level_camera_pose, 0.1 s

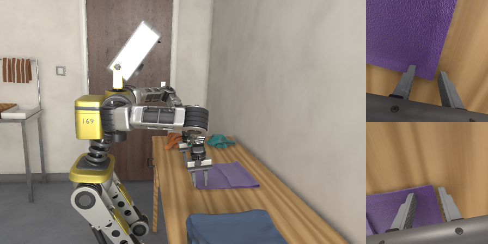R 105 568 1147, 12 99 2, -98 12 -15, 40. L 66 568 1391, 12 99 1, -98 12 -15, 40. Base. Camera 1363, 1 24 97, 100 -5 0
R526642537512599502402512485040 L517642598512599501402512485040 B500500500

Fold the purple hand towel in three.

L516643598
